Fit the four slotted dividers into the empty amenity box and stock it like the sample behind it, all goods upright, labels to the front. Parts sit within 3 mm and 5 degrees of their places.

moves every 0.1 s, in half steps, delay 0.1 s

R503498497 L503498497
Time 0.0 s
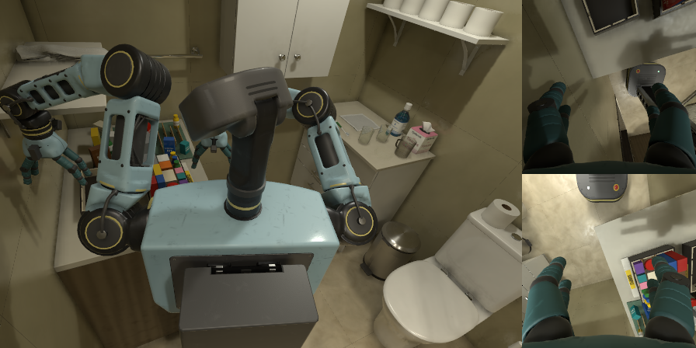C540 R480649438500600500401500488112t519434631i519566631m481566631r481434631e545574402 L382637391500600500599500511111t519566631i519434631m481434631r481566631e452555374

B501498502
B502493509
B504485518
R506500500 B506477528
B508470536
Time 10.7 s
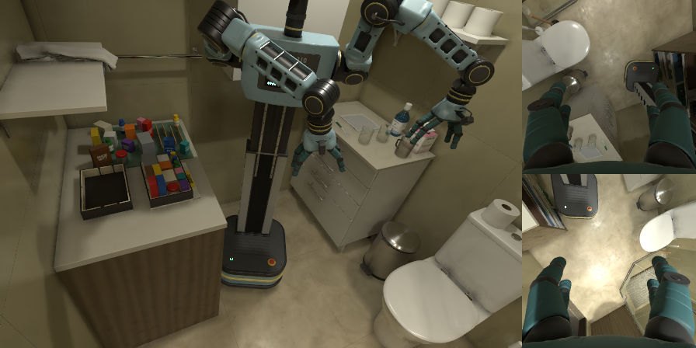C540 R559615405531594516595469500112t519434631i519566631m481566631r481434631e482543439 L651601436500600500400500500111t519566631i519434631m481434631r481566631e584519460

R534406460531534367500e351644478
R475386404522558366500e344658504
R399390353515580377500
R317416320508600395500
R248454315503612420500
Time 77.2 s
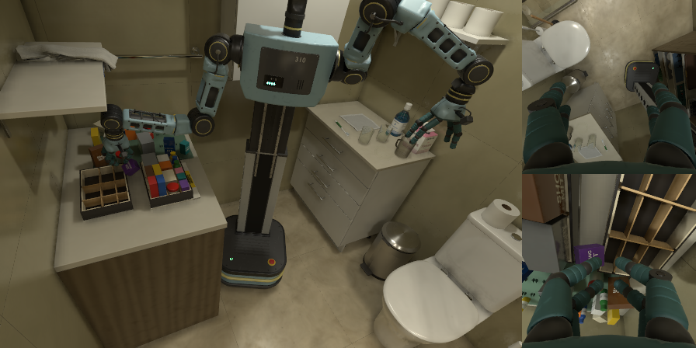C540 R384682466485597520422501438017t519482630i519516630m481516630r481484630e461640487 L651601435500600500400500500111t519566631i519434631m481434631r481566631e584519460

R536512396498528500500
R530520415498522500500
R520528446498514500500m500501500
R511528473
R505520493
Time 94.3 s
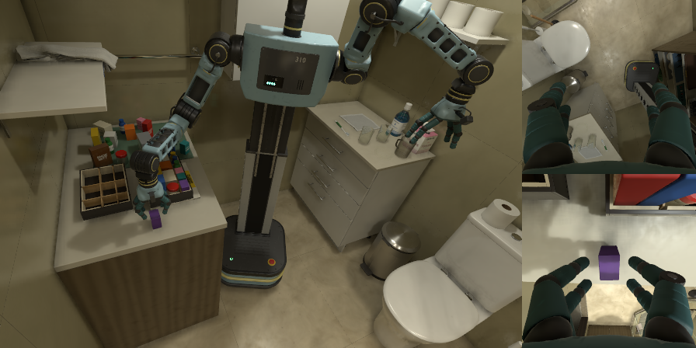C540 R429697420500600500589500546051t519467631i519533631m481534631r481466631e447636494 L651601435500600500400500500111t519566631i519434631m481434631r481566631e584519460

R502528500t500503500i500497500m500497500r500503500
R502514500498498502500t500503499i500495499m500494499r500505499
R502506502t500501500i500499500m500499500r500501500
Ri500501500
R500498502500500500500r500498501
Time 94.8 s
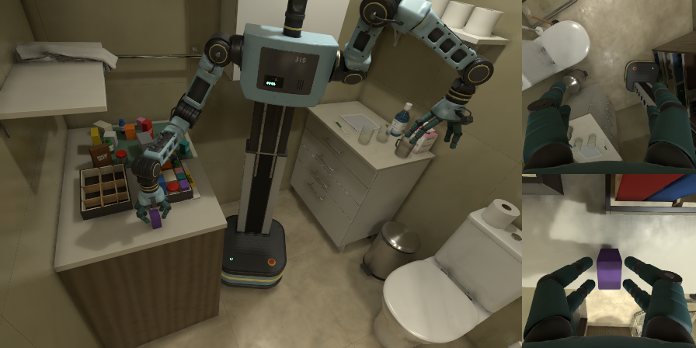C540 R429702420499600500588501547042t519470631i519529631m481529631r481471631e447636494 L651601435500600500400500500111t519566631i519434631m481434631r481566631e584519460

hold
Rm500501500
Rt500505500i500496500m500495500r500505500
hold
hold
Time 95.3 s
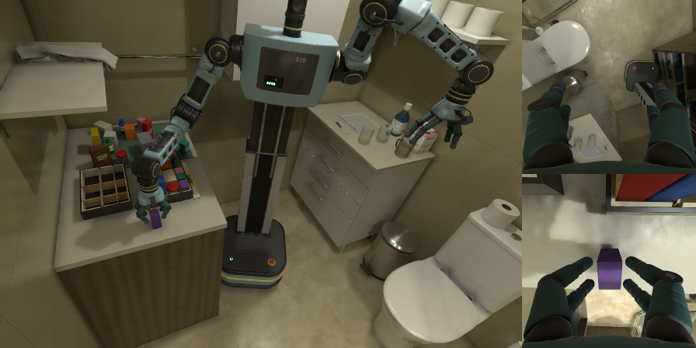C540 R429702420500600500588500547038t519473631i519528631m481526631r481472631e447636494 L651601435500600500400500500111t519566631i519434631m481434631r481566631e584519460

Rt500505500i500496500m500495500r500505500
Rt500505500i500496500m500495500r500505500
R502500502i500496500r500505500
Rt500499500i500496500m500501500r500501500
Rt500502499i500496499m500495498r500505498
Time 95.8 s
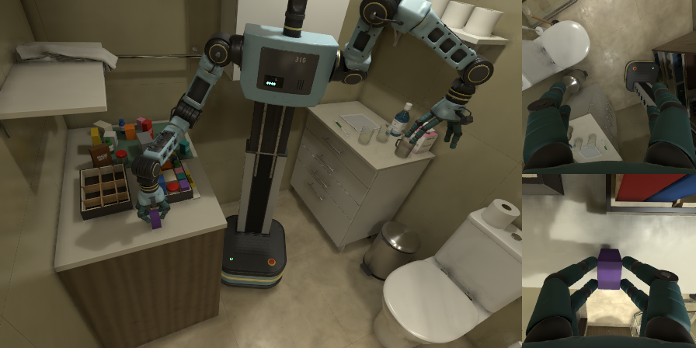C540 R429702420500600500588500547031t519478631i519524631m481523631r481476632e447636494 L651601435500600500400500500111t519566631i519434631m481434631r481566631e584519460

Rt500505498i500492498m500491497r500509497
Ri500493498
R500496502m500492498
R500482502
R495466505
R478448516
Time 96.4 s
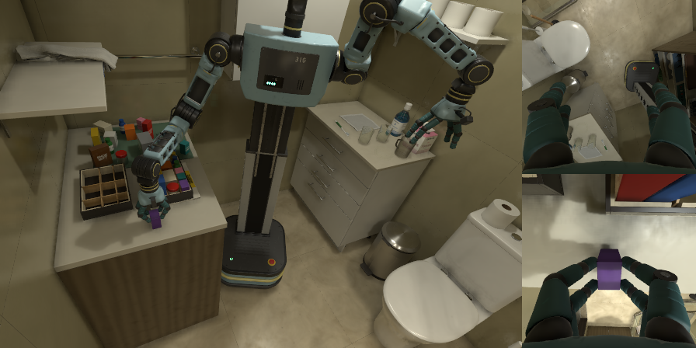C540 R429701420500600500588500547029t519478630i519523631m481522631r481477631e447636494 L651601435500600500400500500111t519566631i519434631m481434631r481566631e584519460

R455440527
R429440542500502500500e471486527
R414448550
R405454557
R400458559500502500500
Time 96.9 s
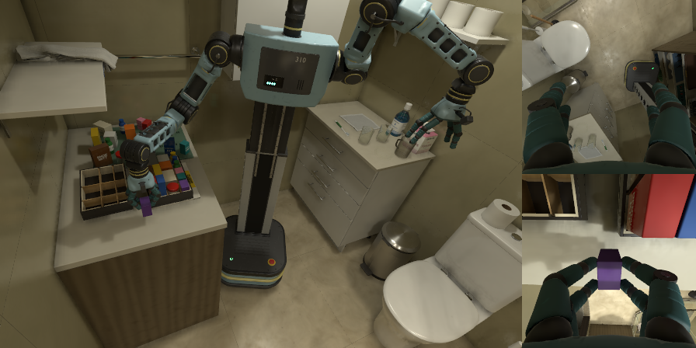C540 R419690425500600499589500546029t519478630i519523631m481522631r481477631e442634499 L651601436500600500400500500111t519566631i519434631m481434631r481566631e584519460

R401462557
R405470555
R422494547502502502500
R441516537
R467530522
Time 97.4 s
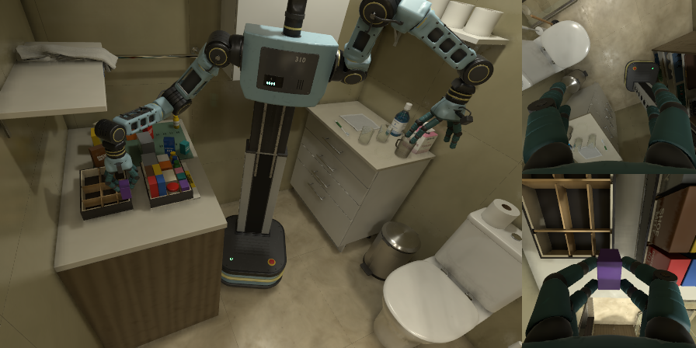C540 R398683437500600499589500545029t519478630i519523631m481522631r481477631e434628505 L651601436500600500400500500111t519566631i519434631m481434631r481566631e584519460

R485530510e505506495
R498520504e509508495
hold
hold
hold
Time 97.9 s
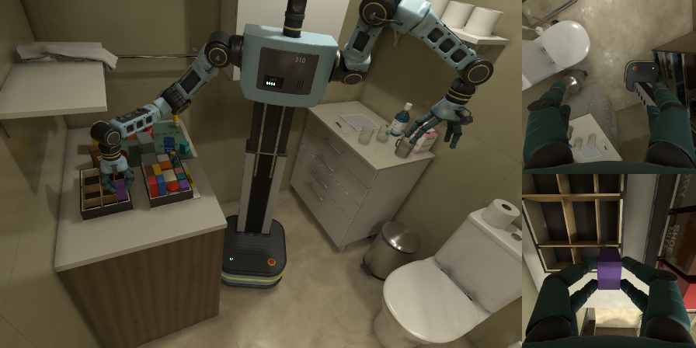C540 R393689440500600500589500545029t519478630i519523631m481522631r481477631e434629505 L651601435500600500400500500111t519566631i519434631m481434631r481566631e584519460

hold
hold
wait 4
R500500502
R500502502498498498500
R500506502
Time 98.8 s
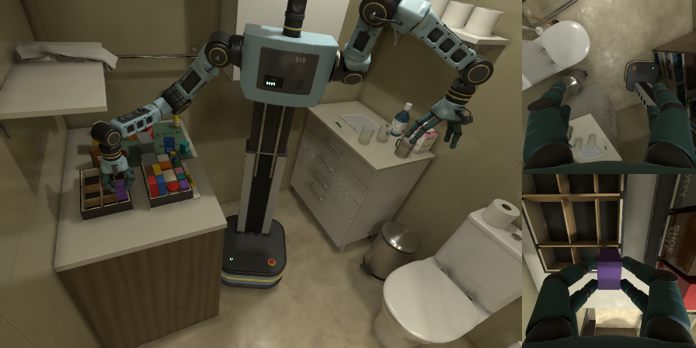C540 R393689440500600500589500545029t519478630i519523631m481522631r481477631e434629505 L651601436500600500400500500111t519566631i519434631m481434631r481566631e584519460

R500512502
R502518502
R502524502
R502532502
R502538502
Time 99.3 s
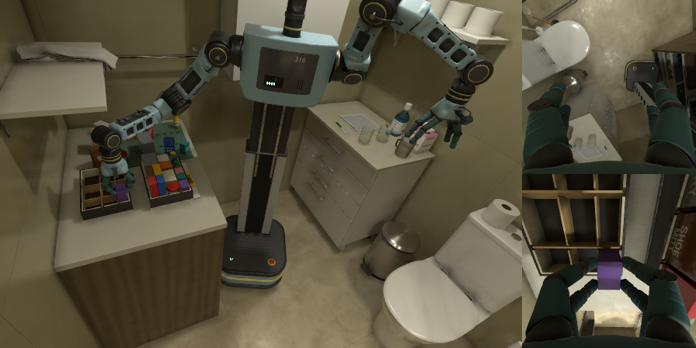C540 R393693440501600499589500545029t519478630i519523631m481522631r481477631e434629504 L651601435500600500400500500111t519566631i519434631m481434631r481566631e584519460

R502538502
R502532502
R502520502
hold
hold
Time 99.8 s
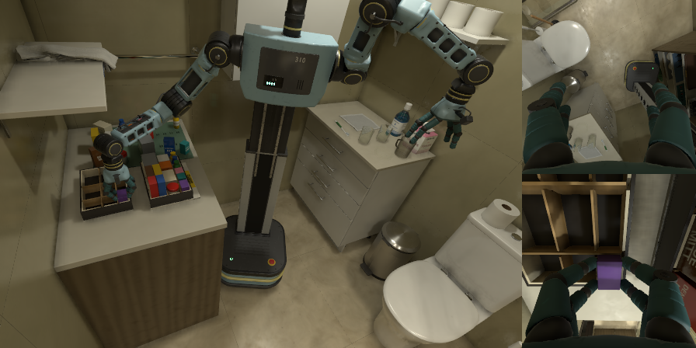C540 R393700440501600499589500545029t519478630i519523631m481522631r481477631e435630502 L651601435500600500400500500111t519566631i519434631m481434631r481566631e584519460

hold
R502500502t500503500i500495499m500494499r500506499
Rt500501500i500498500m500498500r500502500
Rt500499500i500501500m500501500r500499500
R500496502t500497500i500503500m500503500r500497500
R500490502t500495500i500505500m500505500r500495500
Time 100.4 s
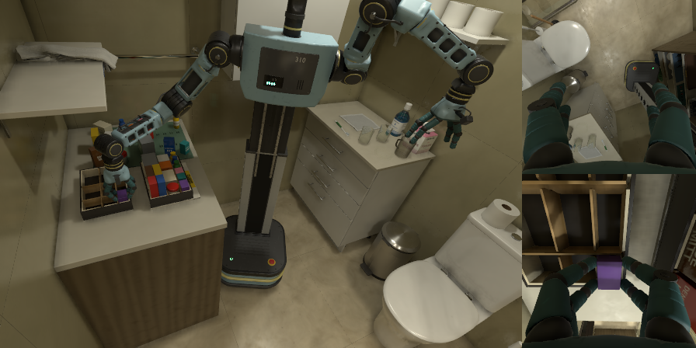C540 R393700440500600499589500545032t519477631i519525631m481524631r481476631e435630502 L651601435500600500400500500111t519566631i519434631m481434631r481566631e584519460

R500482502t500491500i500509500m500509500r500491500
R502470502i500506500r500493500
R502460504500502500500m500505500
R496450518500514500500
R488448537500530500500i500501500
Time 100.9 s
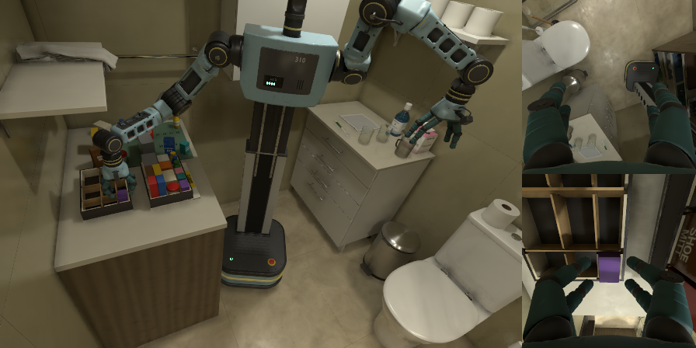C540 R393695440500600499589500545047t519468631i519532631m481532631r481468631e435629504 L651601435500600500400500500111t519566631i519434631m481434631r481566631e584519460

R478462564500552500500
R470478585500568498500e524510539
R464490599500580498500
R464496600502584500500
R464498602502584500500
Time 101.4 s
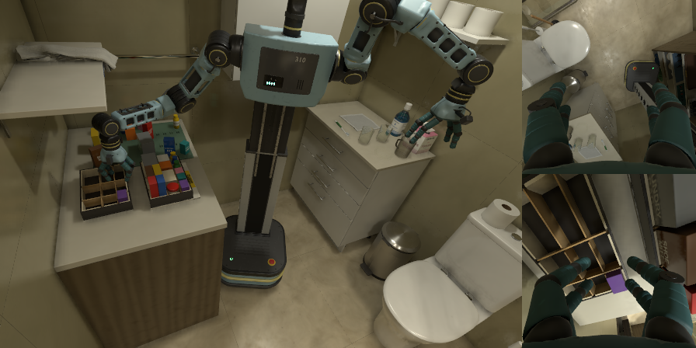C540 R386688457501600498600499496048t519468631i519532631m481532631r481468631e439631513 L651601436500600500400500500111t519566631i519434631m481434631r481566631e584519460

R464500602502584500500
R462498602502584500500
R464498600502586500500
R464498600502586500500e519508510
R464500600502584500500
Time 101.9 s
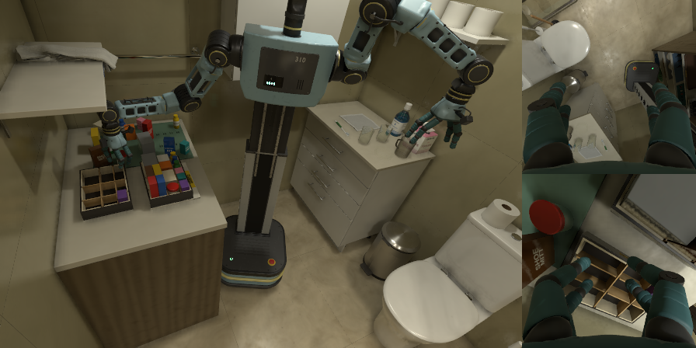C540 R378688479500600499578499437048t519468631i519532631m481532631r481468631e443632519 L651601436500600500400500500111t519566631i519434631m481434631r481566631e584519460

R464500600502582500500
R465500597502580500500
R470502587502572500500
R475506574502560500500
R482512552502542500500
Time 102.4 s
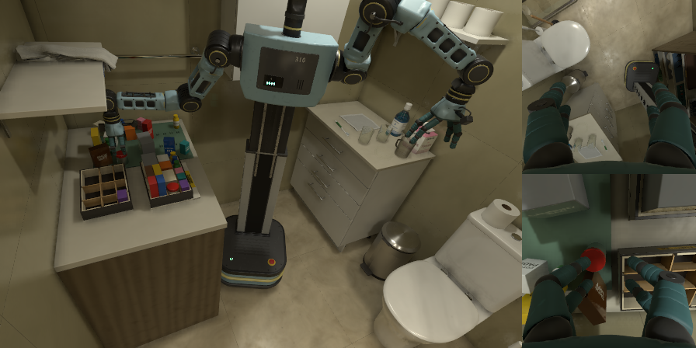C540 R370689498500600499532499405048t519468631i519532631m481532631r481468631e444632520 L651601436500600500400500500111t519566631i519434631m481434631r481566631e584519460

R490516533502528502500
R496512516
hold
hold
hold
hold
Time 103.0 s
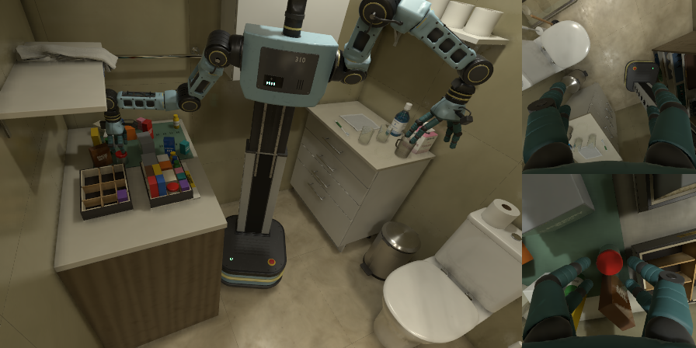C540 R369691502499600500520500402048t519468631i519532631m481532631r481468631e444632520 L651601435500600500400500500111t519566631i519434631m481434631r481566631e584519460

R502510500
R500524500500500498500
R500538500
R500542500
R502538502
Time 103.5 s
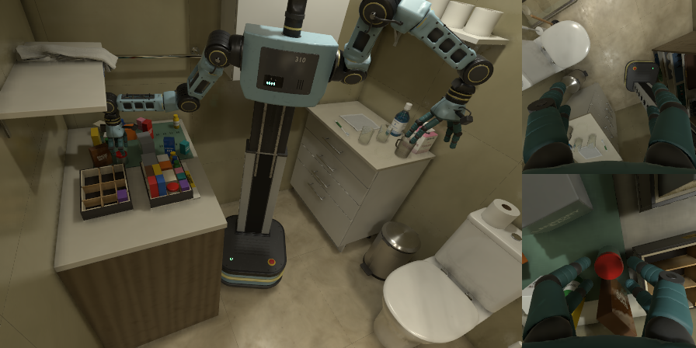C540 R369696502501600500520500402048t519468631i519532631m481532631r481468631e443632519 L651601436500600500400500500111t519566631i519434631m481434631r481566631e584519460

R502528502
hold
R504506502
hold
hold
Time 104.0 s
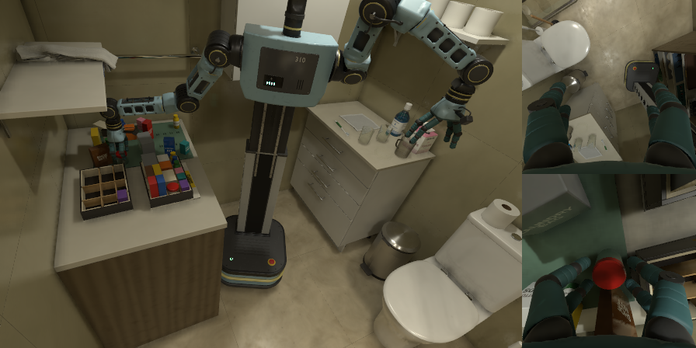C540 R369700502500600500520500402048t519468631i519532631m481532631r481468631e442632517 L651601436500600500400500500111t519566631i519434631m481434631r481566631e584519460

hold
Rt500505500i500495500m500495500r500505500
hold
Rr500505500
Rt500504500i500495500m500495500r500505500
Rt500504500i500495500m500495500r500505500
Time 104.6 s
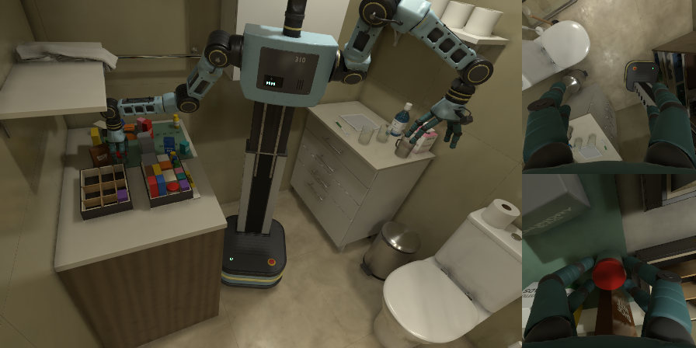C540 R369701502500600500520500402039t519472631i519528631m481528631r481472631e442632518 L651601436500600500400500500111t519566631i519434631m481434631r481566631e584519460

Rt500504500m500495500r500505500
Rt500504500i500495500m500495500r500505500
Rt500504500i500499500m500501500r500501500
Rt500503499i500493498m500493498r500507498
Rt500507497i500486495m500485495r500515495
R502496500m500484495
R500480500t500507498i500487496m500486496
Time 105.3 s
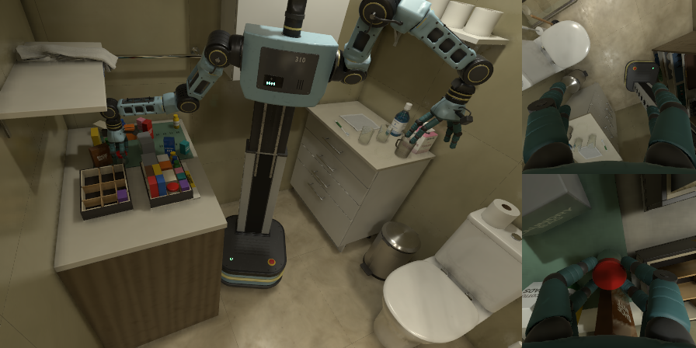C540 R369701502500600500520500402029t519478630i519523630m481523631r481477631e442632518 L651601436500600500400500500111t519566631i519434631m481434631r481566631e584519460

R502462498i500488497
R506442481500498500500
R511432457498494500500e507506491
R517440423498490500500t500508498i500486496m500485495r500516495
R522458400500488500500t500509498i500484495m500483495r500518494
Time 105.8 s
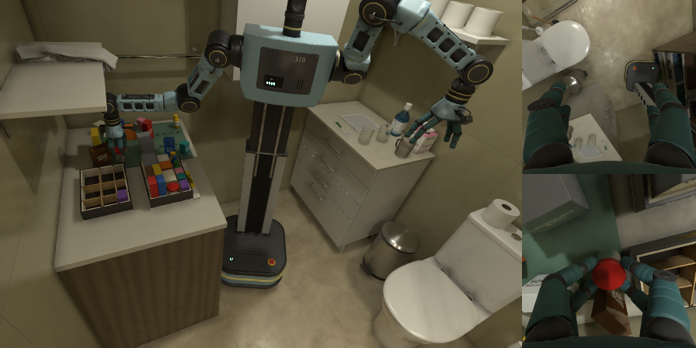C540 R370691497500600500522500402028t519478630i519522630m481522631r481477631e444633517 L651601436500600500400500500111t519566631i519434631m481434631r481566631e584519460

R526474382500488500500t500511497i500482494m500481494r500520493
R527482376500486500500
R527484376498486500500
R528484378498486500500
R528484378498486500500
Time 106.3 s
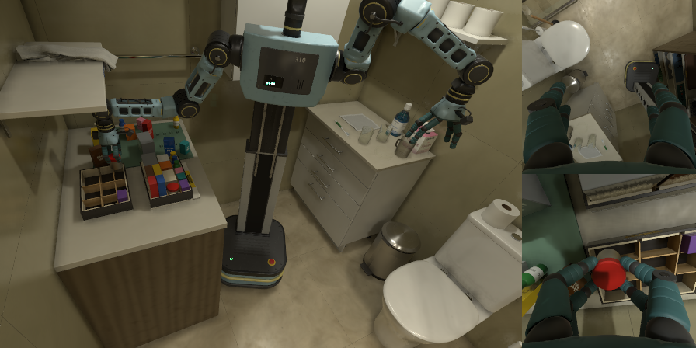C540 R375686472500600501531501405028t519478630i519522630m481522631r481477631e442634507 L651601435500600500400500500111t519566631i519434631m481434631r481566631e584519460

R528484378498486500500
R526484378498486500500
R526486382498488500500e489488426
R523488394498488500500e492488429
R520496412498490500500
